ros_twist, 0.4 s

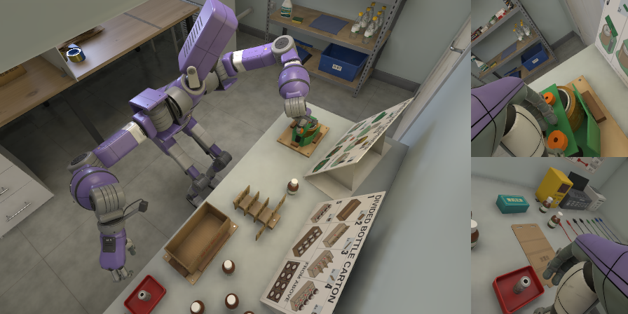R 419 -620 176, 0 -1 -100, 57 -82 0, 40, tips 15 20 125, 23 74 125, 6 74 125, -10 40 66. L 546 196 103, 0 -1 -100, 9 -100 1, 33, tips 14 -23 124, 24 -71 126, 6 -71 125, -10 -40 66. Base. Camera 794 -569 935, -38 46 -81, 80 60 -3

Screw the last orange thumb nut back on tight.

right_twist: {linear: {x: 0.000, y: 0.000, z: 0.000}, angular: {x: 0.00, y: 0.00, z: 0.00}}
right_gripper: {position: 0.040}
right_thumb: {thumb_x: 0.000, thumb_y: 0.000, thumb_z: 0.000}
right_index: {index_x: 0.000, index_y: 0.000, index_z: 0.000}
right_middle: {middle_x: 0.000, middle_y: 0.000, middle_z: 0.000}
right_ring: {ring_x: 0.000, ring_y: 0.000, ring_z: 0.000}
left_twist: {linear: {x: -0.001, y: 0.000, z: -0.027}, angular: {x: 0.00, y: -0.01, z: 1.32}}
left_gripper: {position: 0.033}
left_thumb: {thumb_x: 0.000, thumb_y: 0.000, thumb_z: 0.000}
left_index: {index_x: 0.000, index_y: 0.000, index_z: 0.000}
left_middle: {middle_x: 0.000, middle_y: 0.000, middle_z: 0.000}
left_ring: {ring_x: 0.000, ring_y: 0.000, ring_z: 0.000}
cmd_vel: {linear: {x: 0.000, y: 0.000}, angular: {z: 0.000}}
